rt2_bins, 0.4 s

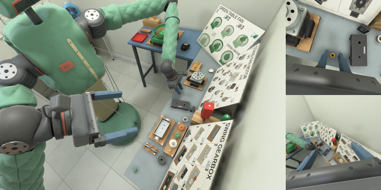R 695 -62 524, 38 79 -48, 90 -43 0, 110. L 600 375 38, 41 9 -91, 22 -98 0, 32. Camera 880 -112 824, -49 32 -81, 73 65 -18

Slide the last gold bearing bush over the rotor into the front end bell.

0 128 128 128 128 128 128 0 128 128 116 128 128 128 181
